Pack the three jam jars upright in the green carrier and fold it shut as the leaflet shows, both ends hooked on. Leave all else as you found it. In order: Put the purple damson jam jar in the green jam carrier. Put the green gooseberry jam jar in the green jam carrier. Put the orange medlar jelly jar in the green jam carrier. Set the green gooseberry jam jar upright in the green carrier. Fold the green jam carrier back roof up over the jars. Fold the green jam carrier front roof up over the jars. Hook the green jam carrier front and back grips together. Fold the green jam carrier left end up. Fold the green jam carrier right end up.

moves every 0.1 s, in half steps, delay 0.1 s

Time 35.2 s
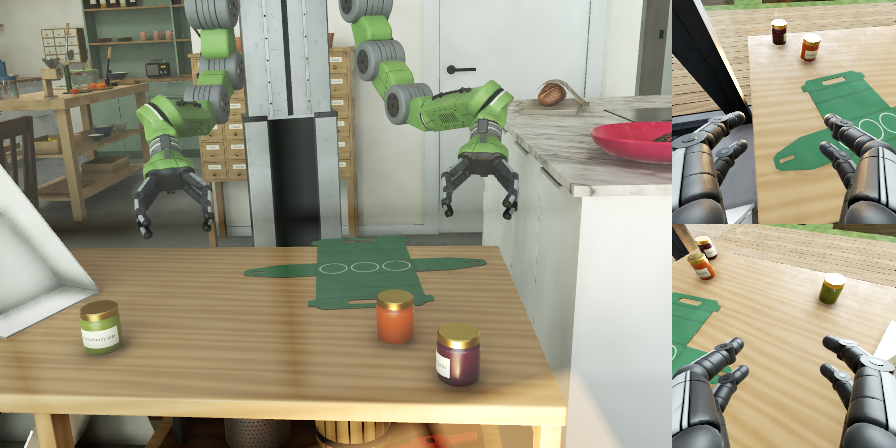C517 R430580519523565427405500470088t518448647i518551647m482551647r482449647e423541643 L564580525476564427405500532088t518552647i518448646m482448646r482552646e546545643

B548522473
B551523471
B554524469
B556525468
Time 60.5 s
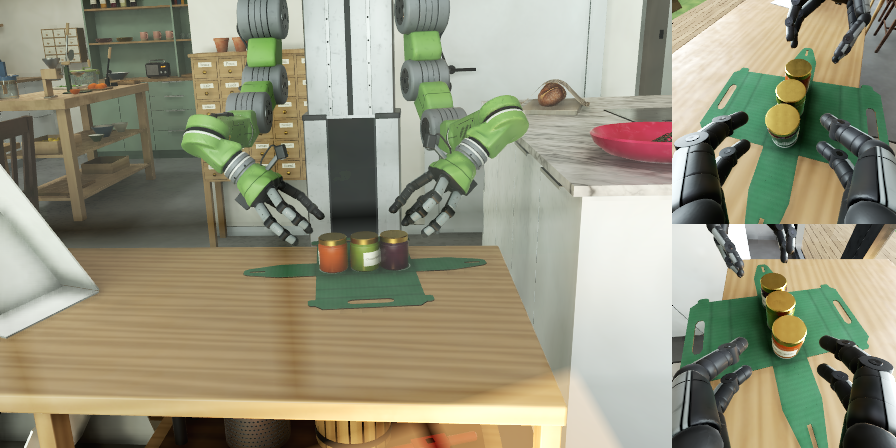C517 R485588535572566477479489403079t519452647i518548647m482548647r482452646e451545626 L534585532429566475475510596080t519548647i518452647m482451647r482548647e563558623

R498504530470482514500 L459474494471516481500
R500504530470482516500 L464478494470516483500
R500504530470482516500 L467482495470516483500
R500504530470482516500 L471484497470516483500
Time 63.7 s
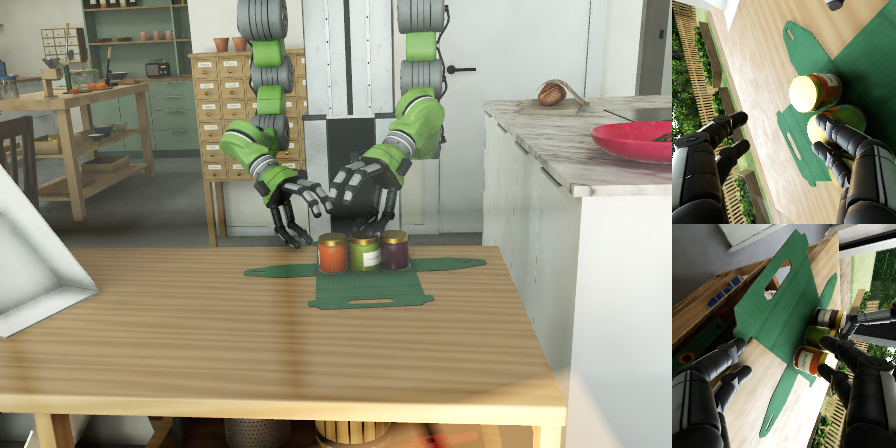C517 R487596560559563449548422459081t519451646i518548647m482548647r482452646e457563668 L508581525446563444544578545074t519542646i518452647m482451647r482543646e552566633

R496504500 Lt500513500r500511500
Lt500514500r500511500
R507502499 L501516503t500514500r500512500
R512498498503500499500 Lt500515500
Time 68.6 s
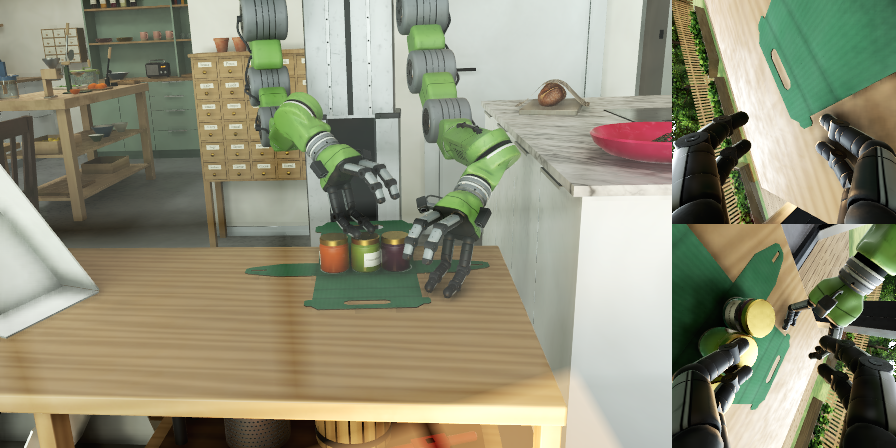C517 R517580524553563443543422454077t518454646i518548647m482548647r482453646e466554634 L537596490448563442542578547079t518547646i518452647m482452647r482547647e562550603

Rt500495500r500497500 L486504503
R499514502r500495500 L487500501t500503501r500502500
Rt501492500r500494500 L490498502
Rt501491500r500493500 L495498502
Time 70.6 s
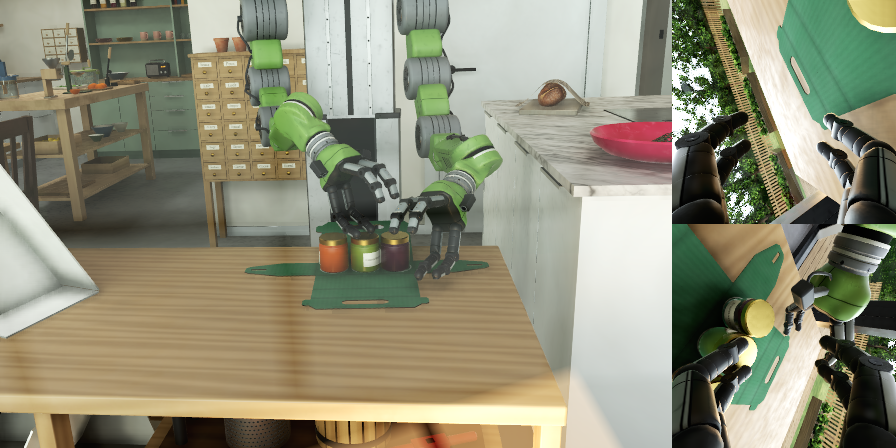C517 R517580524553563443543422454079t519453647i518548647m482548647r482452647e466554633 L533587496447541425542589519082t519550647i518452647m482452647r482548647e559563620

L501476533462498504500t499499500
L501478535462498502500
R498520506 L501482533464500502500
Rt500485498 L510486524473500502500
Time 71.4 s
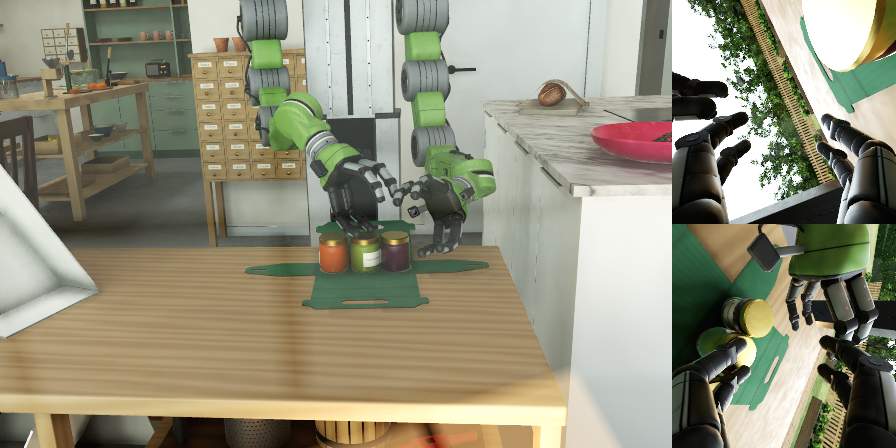C517 R517579524553563443543422454082t518450646i518548647m482548647r482449647e467554633 L536580505447510416540591486080t518548646i518452647m482452647r482548647e559570634

R454466527500508500500t500516500i500483499m500483499r500522499 L519508471532496500500
R429474542500510500500t500504500i500503500m500504500r500501500 L510508470537496500500
R412490550500514500500 L506508470537496500500
R404500553500516500500 L504512469537494500500
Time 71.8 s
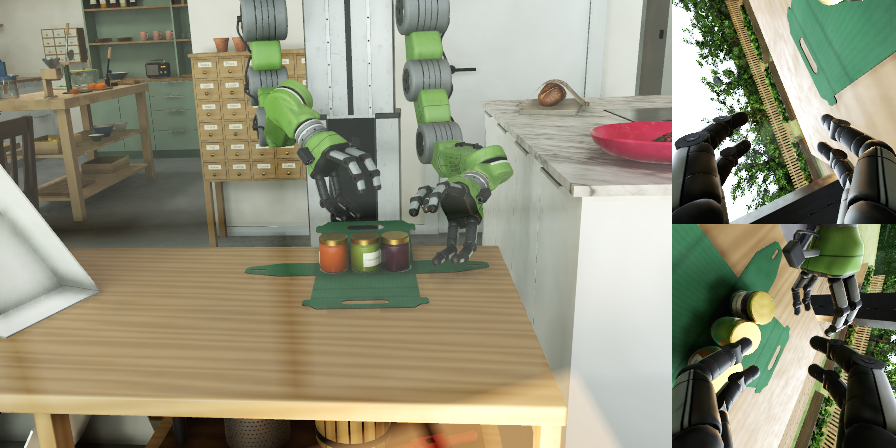C517 R508574528550563441541423451062t518458646i518536646m482536646r482463646e464555639 L541583498448528419539592506080t518548646i518452647m482452647r482548647e561566626

R406504554502514501500r500495500 L505512467538494498500
R421514560502512501500 L504512465539496499500
R439528570502508501500i500501500 L504512465537496500500
R458544580 L501518472532496500500
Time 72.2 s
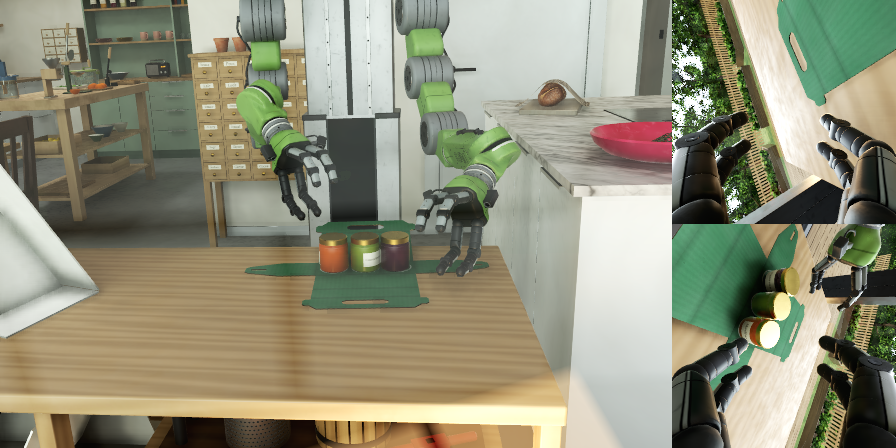C517 R489576540544564437536423447079t519452646i518547647m482548647r482453647e458558653 L543587491451549428538587532080t518548646i518452647m482452647r482548647e563558613

R475556585499502502500 L497524481526496500500
R487560579 L493526491516496498500
R494558562500500500500 L492524499
R500550537 L493516501
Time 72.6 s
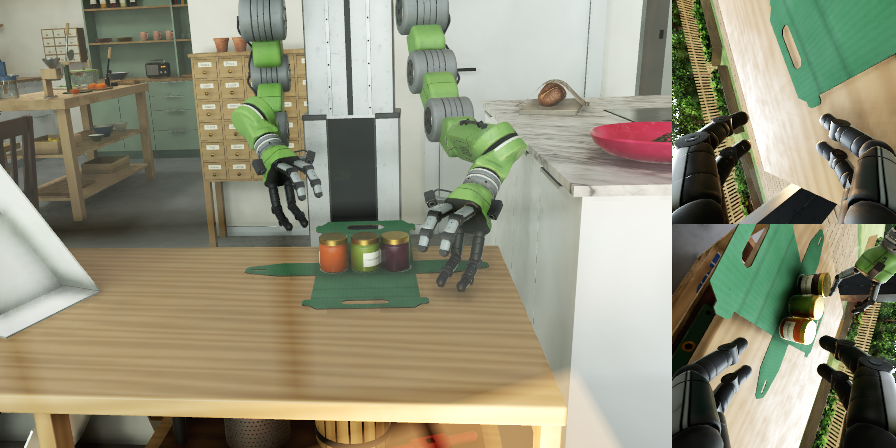C517 R483586556542564436535423446079t519452646i518547647m482548647r482453647e458562673 L542592486452561437537579549080t518548646i518452647m482452647r482548647e563550603

R506538516
R505520504
R502506501
hold
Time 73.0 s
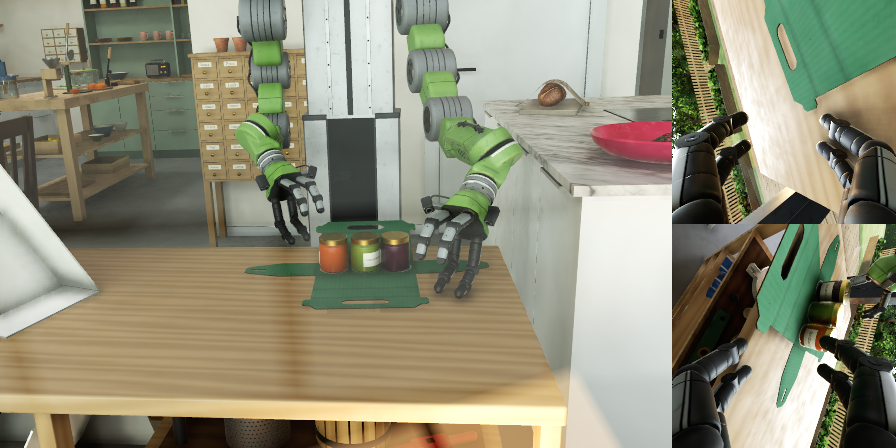C517 R483595561542564436535423446079t519452646i518547647m482548647r482452647e458563678 L542595486453562437537579549080t518548646i518452647m482452647r482548647e562550602

hold
hold
hold
R496484498
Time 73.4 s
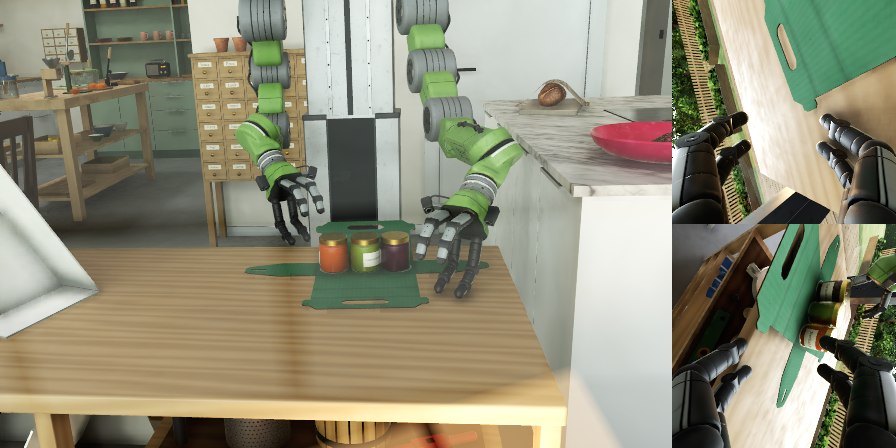C517 R483595561542564436535423446079t519452646i518547647m482548647r482452647e458563678 L542594486453562437537579549080t518548646i518452647m482452647r482548647e562550602

R495468491500498500500
R497452471498492499500
R503442451498488499500
R512436434498486499500 L498500504500502500500
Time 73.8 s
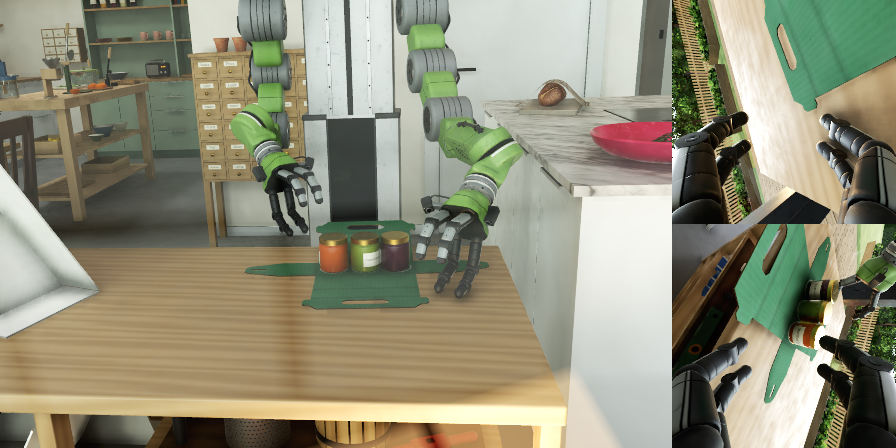C517 R483587557544564437537423448079t519452646i518547647m482548647r482452647e458563674 L542594486453562437537579549080t518548646i518452647m482452647r482548647e562550602

R521440424500484500500 L496500505500504500500
R536450424500484500500 L487500510500508500500
R552462433498488499500 L480502516503512499500
R569478442 L477506519503514499500
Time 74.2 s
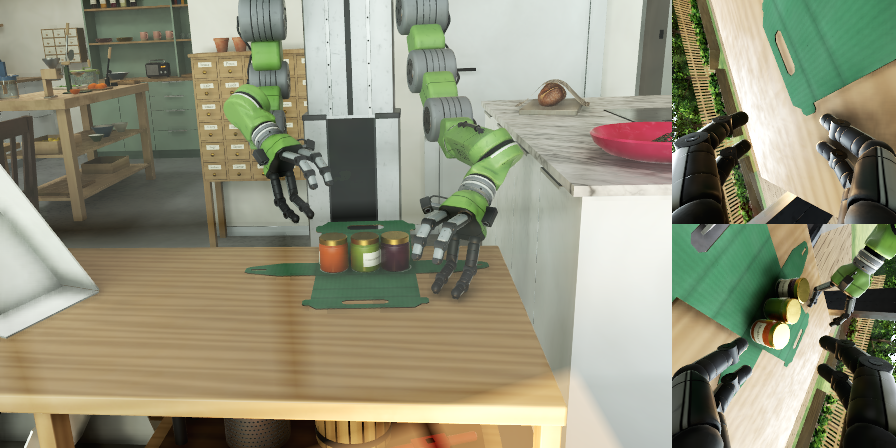C517 R490576541551563442542423452079t519452646i518547647m482548647r482452647e457559654 L540595487451562439539578548080t518548646i518452647m482452647r482548647e562550602

R582490448 L480506516501510498500
R589496453 L487506510500506500500
R588500454 L493508506t500501500
R573510461 Lt500502500
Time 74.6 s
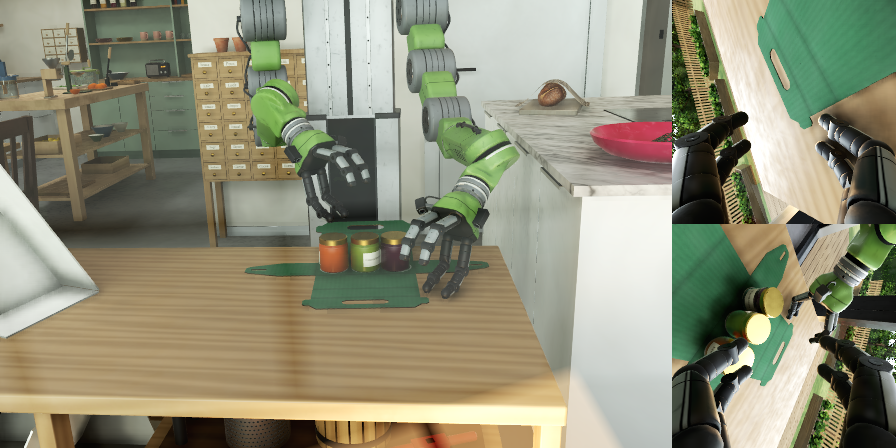C517 R507574529552563443543422453079t519452646i518547647m482548647r482452647e462555640 L536596490447563443543578546078t518546646i518452647m482452647r482547647e562550602

R553516472
R528520486 Lt500504501
R510520498
Lt500505501r500504500
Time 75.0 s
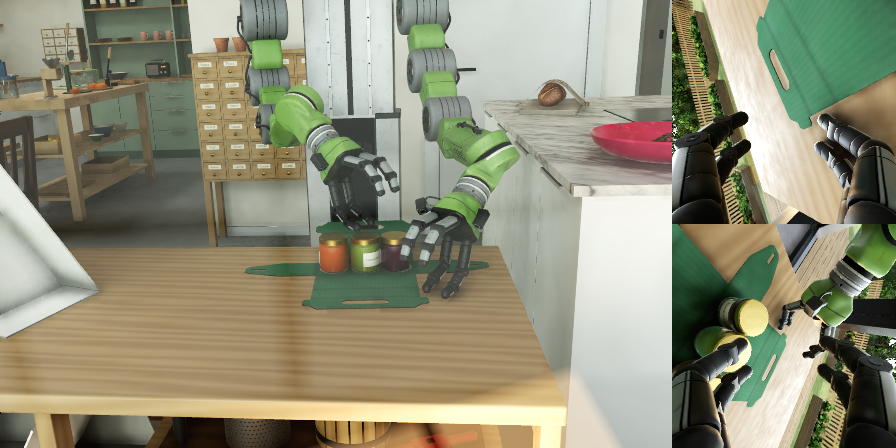C517 R517577524552563443542422453079t519452646i518547647m482548647r482452647e467552633 L536596490447563443543578546077t518545647i518452647m482452647r482546647e562549602

Lt500506500
Lr500504499
Lt500506499
Lt500507499r500504499
hold
R497502501 L498506504t501507500r500504500
R497506501 L498504504t501507500
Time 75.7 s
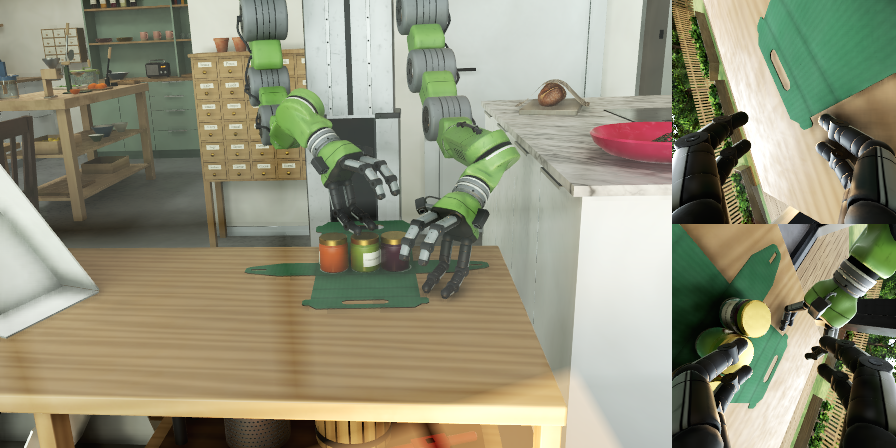C517 R517578524552563442542422453079t519452646i518547647m482548647r482452647e467553634 L536596489447563443543578546078t518546646i518452647m482452647r482548646e562549602

R497510503 L497502503t501507500
R496514505 L496502505
R496514505 L494502504t500507500
R498516506 L490502504
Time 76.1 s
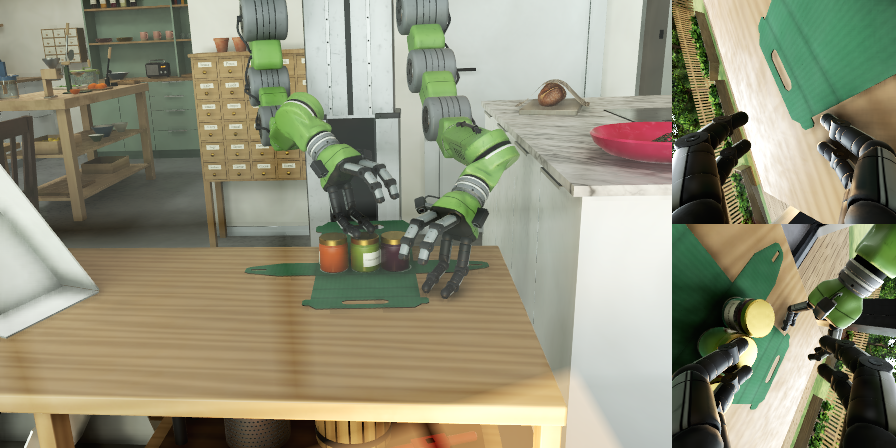C517 R517580524552563442542422454078t519454646i518547647m482548647r482453647e466554634 L536596489447563443543578546080t519548646i518452647m482452647r482549646e561549602

R498516504t500496501 L488502504r500501501
Rr500496500 L488502504r500498501
Rt500493501r500494500 L488500502t500504500
Rt500492500 L490498502t501502500r500497500
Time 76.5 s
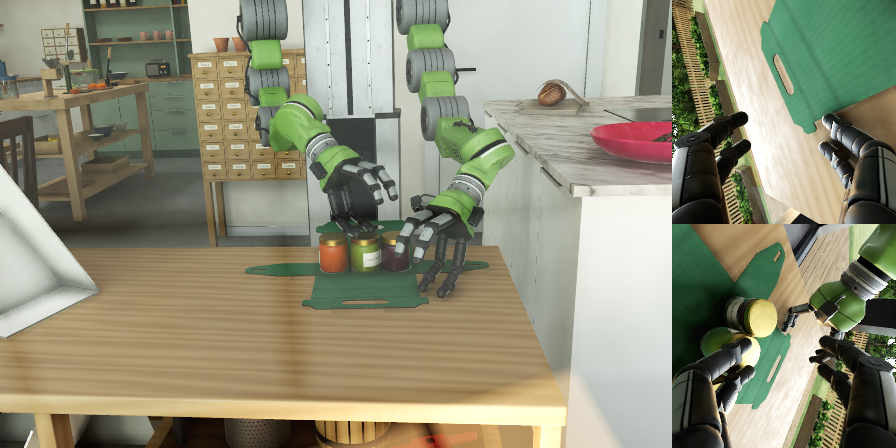C517 R516581524552563442542422454074t518457646i518547647m482548647r482456647e466554635 L534595490447563443543578546083t518551647i518452647m482452647r482551647e561550602

Rt500491500r500493500 L493498501
Rt500490500r500492500 L499498502t501499500
R498514504t500489500r500492500 L504500502t501498500
Rt500489500r500491500 L510502502t501496500
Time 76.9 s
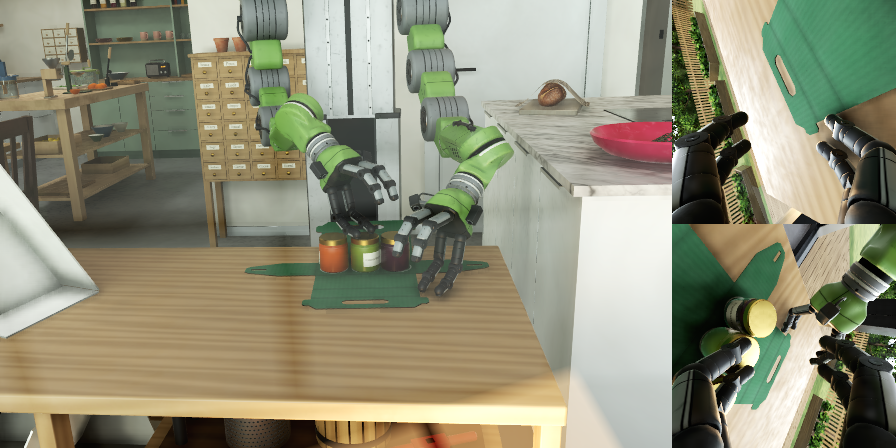C517 R517581524552563442542422454075t519456647i518547647m482548647r482455647e466554634 L534594490447563443543578546085t518553646i518452647m482452647r482548647e560550602

Rt500488500 L511504500t501496500
Rt500487500r500491500 L506506500t500497500
Rr500490499 L502504501
Rt500487499 L499502502t499499500
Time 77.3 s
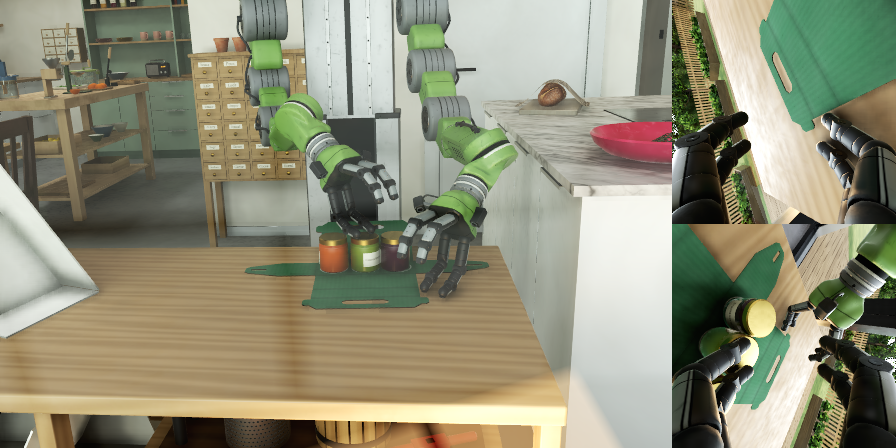C517 R517580524552562442542422454076t519455647i518547647m482548647r482454647e466554634 L535595490447563443543578546081t519549646i518452647m482452647r482548647e561549602

Rt500487499
Rt500486499r500491499
hold
Rr500491500 Lt500501501
Rt500486499
Rt499485499 L498502499t500502500r500501500
Rt499485498 L498502499
Rr500491499
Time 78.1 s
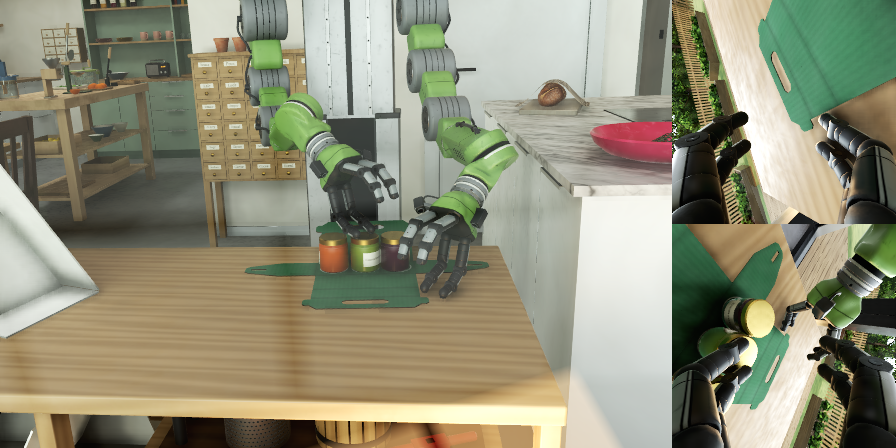C517 R517580524552562442542422454078t519453647i518547647m482548647r482452647e466554634 L536596490447563443543578546078t518546647i518452647m482452647r482548647e561549602

Rt500485498 Lt500503500
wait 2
L497502503496500494500t500503500
L494500504491500490500t500504500
L491502505489500489500
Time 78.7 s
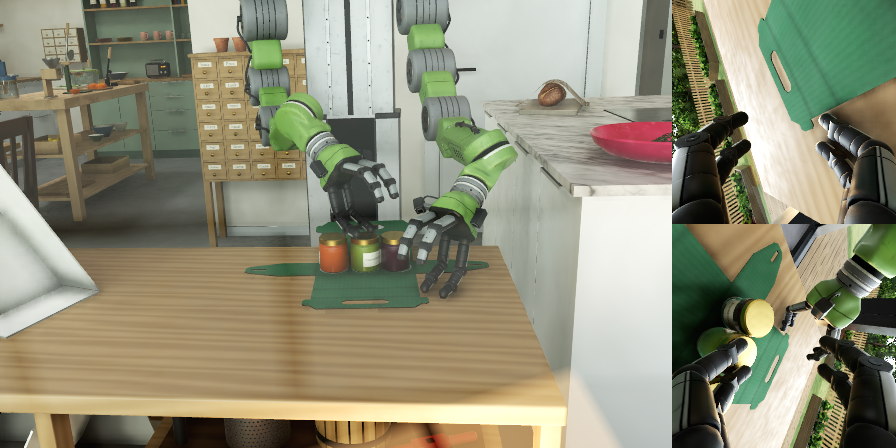C517 R517580524552562442542422454079t518452646i518547647m482548647r482452647e466554634 L535596490448563442544578546079t519547647i518452647m482452647r482548647e561550602

L491504505490500492500
L488506504493500495500
Rr500492500 L486506503t500505500
Rt500487499 L486504503498500499500
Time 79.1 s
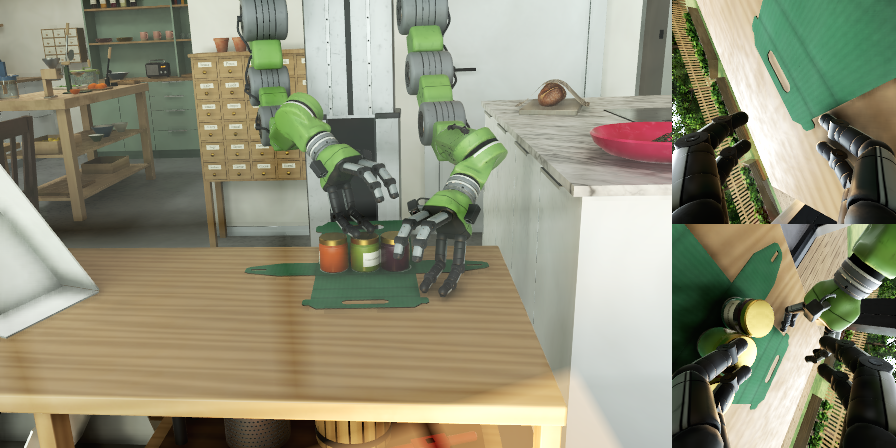C517 R517580524552562442542422454079t518452646i518547647m482548647r482451646e466554634 L534595490452562438548577541078t518546647i518452647m482452647r482548647e559553606

L485500505496500500500
L485492509487500501500t500506500
Rr500493499 L487486516480500502500
L490478524471500503500t501502500
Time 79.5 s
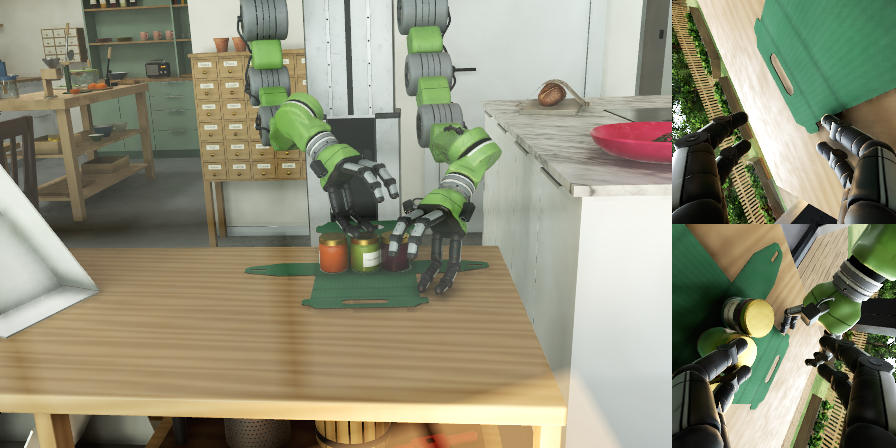C517 R517580524552562442542422454079t518452646i518547647m482548647r482451647e466554634 L533594491452560436549579537082t517550647i518452647m482452647r482548647e558555608

Rt501488500 L491470527464500504500t502499500
Rr500493500 L494470530462500504500t502497500
R498520506 L493470532462500504500t502495500
L494474536463500506500t502493500
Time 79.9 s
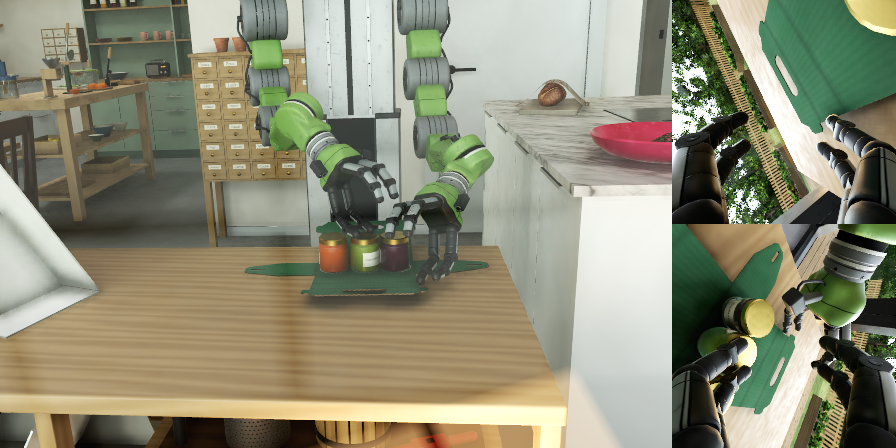C517 R517580524552563442542422454079t518453646i518547647m482548647r482452646e466554634 L532588495452542423549586517086t517555646i518452647m482452647r482548647e558563620

L494476536463500506500t503492500
Rt500488499 L495480539463500506500t503491500
Rr500494500 L495482539463500506500t503490500
Rt500489499 L496486535467500506500t502490500
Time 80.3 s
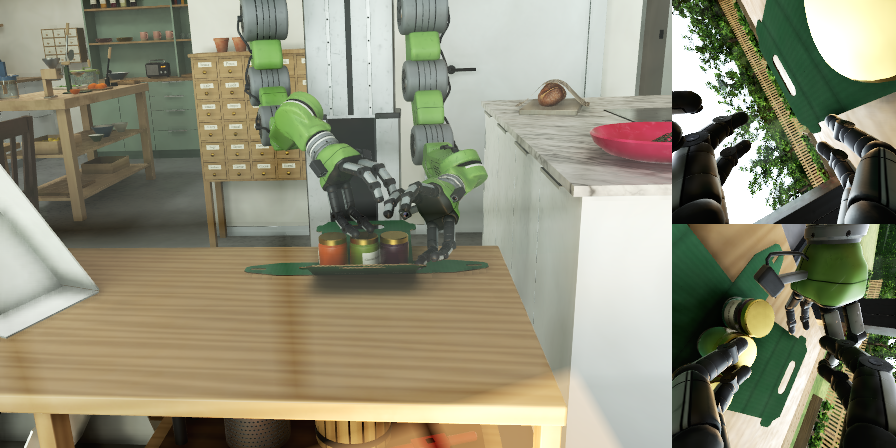C517 R517580524552563442542422454079t519452647i518547647m482548647r482451647e466554634 L532582502451518415548587492085t518553646i518452647m482452647r482548647e557569632

Ri500503500 L501490529474502504500t502490500
Ri500506500 L514496514490502504500t502490500
Ri500508500 L525502497506500502500
Ri500508500 L529504482517500501500
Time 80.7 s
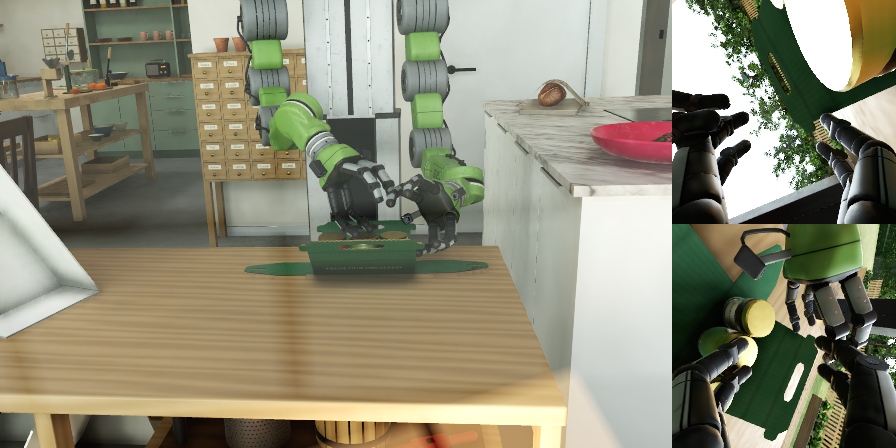C517 R516580524552563442542422454074t519453646i518544647m482548647r482452647e466554634 L534580507451502413546586476077t520546646i518453647m482452647r482548647e558572638

Ri500503500 L530506474525500502500t499502501
Ri500499500 L521510470533498503500t498505501
L512512466538496503500t498506500
L506512466540496504500
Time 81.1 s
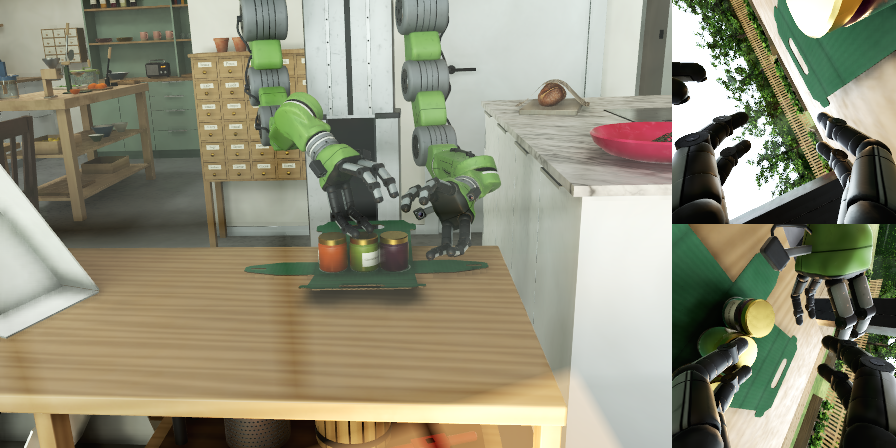C517 R516580524552563442542422454081t519453646i518550647m482548647r482452647e466554634 L539582502451517414545589492076t520544647i518452647m482452647r482548647e560569632

L506512466540498504500
L506510466540498504500
L506510466540496504500
Rt500489500 L506512466540496504500
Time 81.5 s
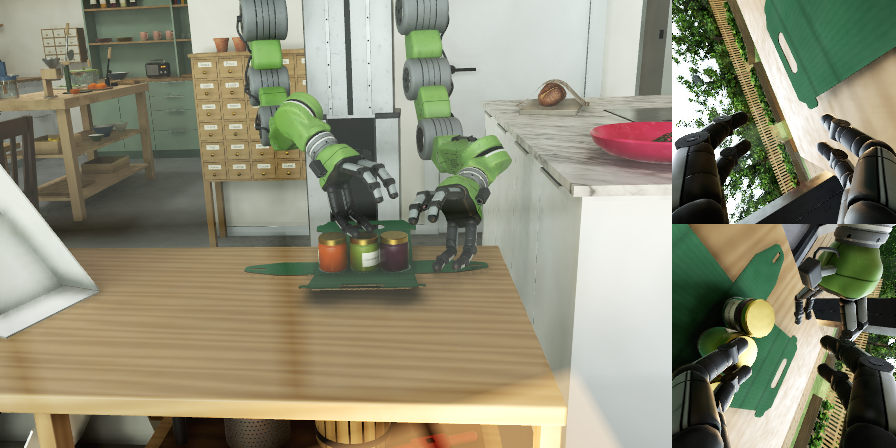C517 R516580524552563442542422454080t519453646i518548647m482548647r482452647e466554634 L541585494452539421542589518080t518548646i518452647m482452647r482548647e561563620

Rr500494499 L506512466538498503500
L502518470533498503500
L497526477527498503500
L492530488517498501500
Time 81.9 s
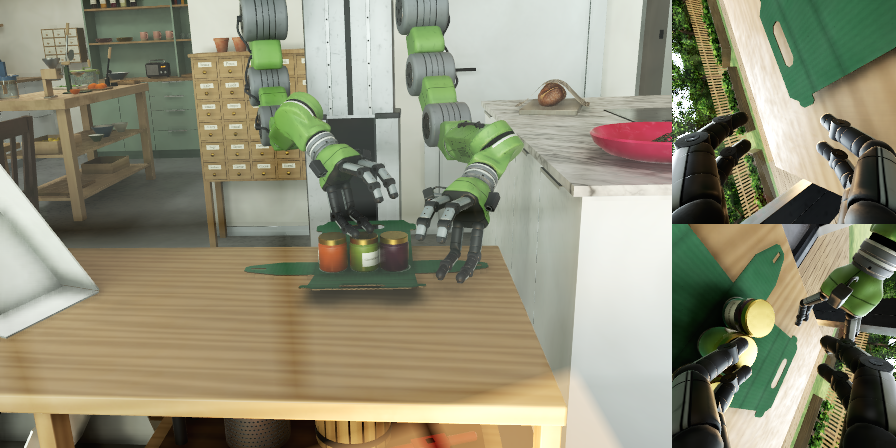C517 R516580524552563442542422453079t519453647i518548647m482548647r482452646e466554634 L542589488452557433538582542080t518548646i518452647m482452647r482548647e563552606

L491526496
Rr500494500 L493518501
hold
hold
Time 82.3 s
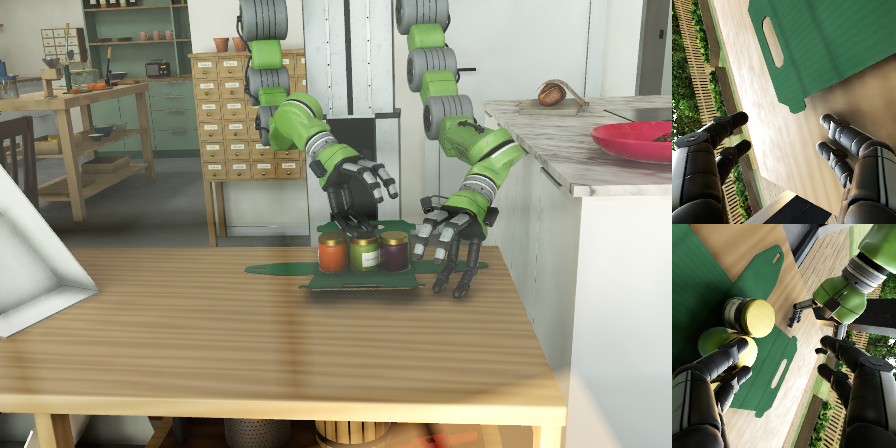C517 R516580524552563442542422453079t519453647i518548647m482548647r482452646e466554634 L541595486452561438537579549080t518548646i518452647m482452647r482548647e562549602

R501510503
R498498504500502500500
R488478508500506500500t500490499r500495500
R471464518500508500500
